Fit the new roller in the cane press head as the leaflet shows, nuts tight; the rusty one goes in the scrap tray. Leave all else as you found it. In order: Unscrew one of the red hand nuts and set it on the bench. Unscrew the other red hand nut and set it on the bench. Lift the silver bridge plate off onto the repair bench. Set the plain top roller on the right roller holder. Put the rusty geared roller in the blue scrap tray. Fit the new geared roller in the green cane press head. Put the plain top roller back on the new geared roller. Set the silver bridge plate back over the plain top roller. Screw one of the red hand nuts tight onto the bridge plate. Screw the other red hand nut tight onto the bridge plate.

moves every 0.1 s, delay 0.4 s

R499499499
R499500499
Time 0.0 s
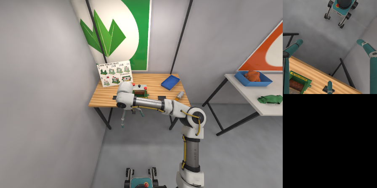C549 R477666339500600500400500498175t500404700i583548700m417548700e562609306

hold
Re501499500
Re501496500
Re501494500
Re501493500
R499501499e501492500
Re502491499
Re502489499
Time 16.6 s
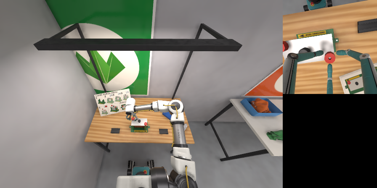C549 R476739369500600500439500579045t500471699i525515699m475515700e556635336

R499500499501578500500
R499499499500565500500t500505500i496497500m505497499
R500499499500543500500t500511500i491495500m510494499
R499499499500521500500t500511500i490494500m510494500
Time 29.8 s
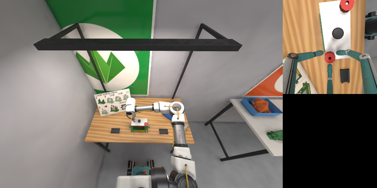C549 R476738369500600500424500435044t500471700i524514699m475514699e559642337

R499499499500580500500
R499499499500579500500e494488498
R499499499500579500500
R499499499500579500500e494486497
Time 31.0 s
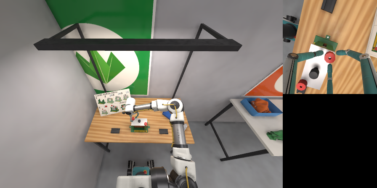C549 R476738369500600500540500592044t500471700i524514699m475514699e553630335

Rt500507497i491494496m510494496
Rt500512496i484491494m516490494
Rt500514496i483491494m517489494
Rm517489494
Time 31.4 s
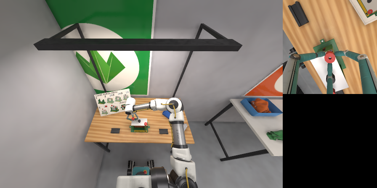C549 R476738369500600500584500554030t500479700i519511700m481511700e551626334

hold
R499498498500487500500t500514496i483491494m518488493
R499498498500463500500i482491494
R499498499500440500500m519488493e510516505
R499498499500427500500i482490494
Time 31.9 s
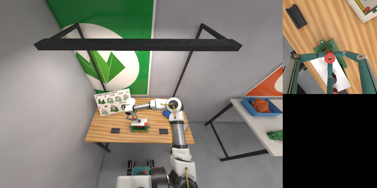C549 R476738369500600500585500552028t500480699i517510698m482511699e551626333

R500498499500422500500e509518505
R499498499500421500500
R500498499500421500500e508514503
R500498499500421500500
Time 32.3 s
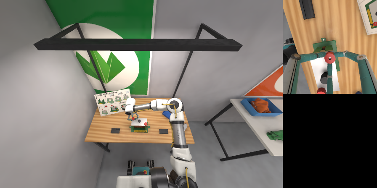C549 R476738369500600500547500588027t500480699i516510698m482510699e554630334

R499498499500421499500i484489493m520489492e504514503
R499499499500421499500e503514503
R499498499500421499500
R499498499500420500500e504511502
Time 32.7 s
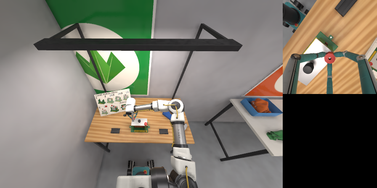C549 R476738369500600500461500592027t500480699i516510699m482510699e557635336

R499498499500420500500
R499498499500420500500e503511502
R499498499500421500500
R499498499500421500500e503508501
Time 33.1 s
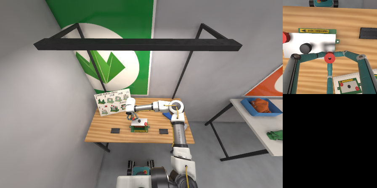C549 R476738369500600500404500528027t500480699i517510698m482510699e558639337

R499498499500421500500
R498498499501420500500e501506501
R498498499501420499500
R498498499501420500500
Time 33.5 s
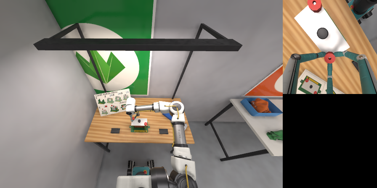C549 R476738369500600500418500442027t500480699i517510698m482510699e560643337

R498498499500421500500e502509501
R499498499500421500500
R499498498500421499500i482489493m519487492e502505500
R499498498500421500500
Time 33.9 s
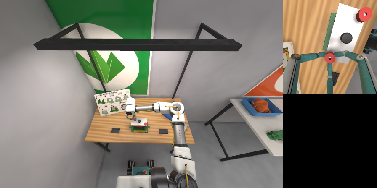C549 R476738369500600500494500400027t500480699i517510698m482511699e560645337

R499498498500433500500t500507498i491495497m510494497e502503500
R499498498500456500500t500501500i501500500m500501500
R499498498500478500500t500499500i501500500m499501500
Rt500499500i501501500m499501500
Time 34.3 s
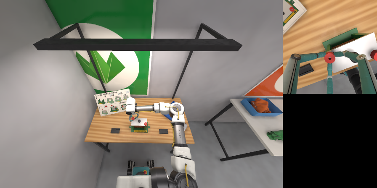C549 R476738369500600500574500433027t500480699i517510698m482510699e560647337

Rt500498500i501501500m499501500
Rt500498500i502501500m498502500
Rt500495500i505502500m496503500
Rm496502500
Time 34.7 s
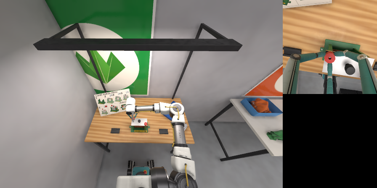C549 R476738369500600500594500466032t500478699i519511699m481511699e561648338

Rt500497500i503502500
R499500499501516500500
R499499499501540500500t500499500m499500500
R499499499500562500500e498496500
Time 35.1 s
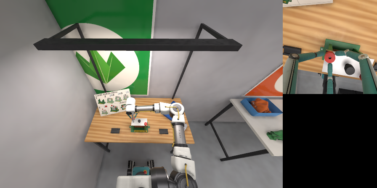C549 R476738369500600500594500466041t500473699i523513699m477514699e561648338

R499499499500573500500
R499499499500577500500e496493500
R499499499500579500500
R499499499500579500500e498492499
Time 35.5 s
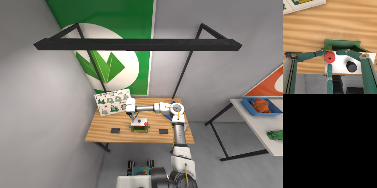C549 R476738369500600500578500437044t500471699i524514699m475514699e561648338

R499499499500580500500
R499499499500579500500
R498499499500579500500e497492499
R498499499500579500500
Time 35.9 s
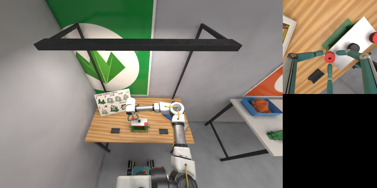C549 R476738369500600500501500400044t500471699i524514699m475514699e560645337

R499499499500580500500
R499499498500580500500e496491499
R500499499500579500500
R499499499500579500500e496488498
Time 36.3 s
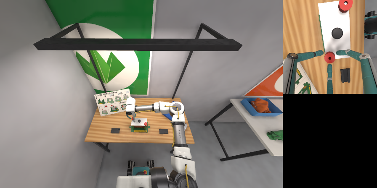C549 R476738369500600500423500437044t500471699i524514699m475514699e559642337

R499499499500579500500
R499499499500580500500e496489498
R499499499500579500500
R499499498500579500500e495487497
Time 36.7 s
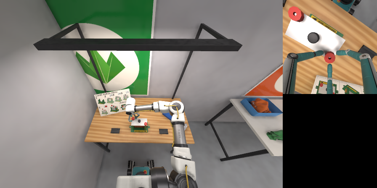C549 R476738369500600500405500532044t500471699i524514699m475514699e558640337

R499499499501579500500
R499498499501580500500e494484496
R499499499500580500500
R499498499500579500500e492485496
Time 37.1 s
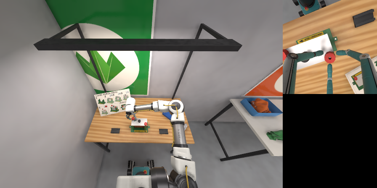C549 R476738369500600500455500589044t500471699i524514699m475514699e556636336

R499499499500579500500
R499499499501564500500t500505500i496497500m505497500
R499499498501542500500t500511500i491494500m510495500
Rt500511500i491494500m510495500
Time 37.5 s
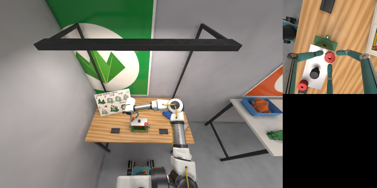C549 R476738369500600500542500591044t500471699i524514699m475514699e554631335

R499499499500507500500t500503499i496498499m504498499
Rt500507497i488494496m510493496
Rt500514494i480490492m518488492
Rt500515495i480490492m519488492
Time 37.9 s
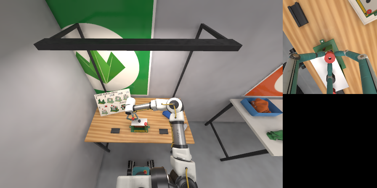C549 R476738369500600500585500553030t500479700i519510700m482511700e552627334

Rt500514496
Rt500513496
hold
R499498499i480491493
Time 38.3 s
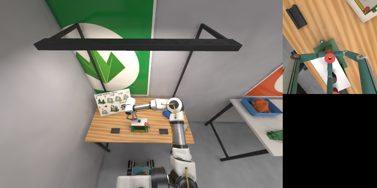C549 R476738369500600500586500552027t500480698i518509699m482510699e552628334

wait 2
R499498499500477500500t500514496i479490492m521488492e503504501
R499498499500454500500t500515495i477490491m522487491
R499498499500435500500t500516495i478489491m523488491e508513504
R499497499500429500500i478488492
R499497499500427500500
R499497499500426500500e509514503
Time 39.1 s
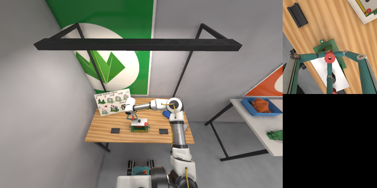C549 R476738369500600500574500567027t500480698i517511698m482509699e553628334

R499498499500426500500i479487491m524490490
R499497499500427500500
R499497499500427500500e506511502
R499497499500427500500
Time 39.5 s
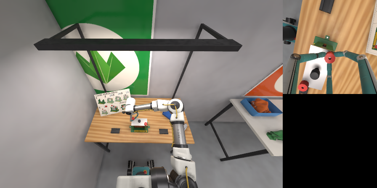C549 R476738369500600500502500600027t500480698i517510699m481509699e556634335

R499497499500426499500
R499497499500426499500e503511502
R499497499500426499500
R499497500500426500500e503507501
